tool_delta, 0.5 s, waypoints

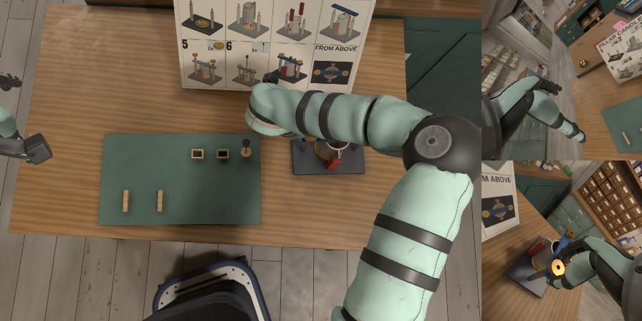R 147 828 244, 0 100 0, 100 0 -5, 36, tips 13 15 105, 20 64 105, 5 64 105. L -271 479 162, 0 100 0, 33 0 -95, 81, tips 13 10 103, 18 -89 104, 3 -90 105. Base. Camera 1829, 0 98 22, 100 0 0

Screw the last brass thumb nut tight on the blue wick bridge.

R499500500500500400489t500506500i500495500m500495500 L501500500 B500500500
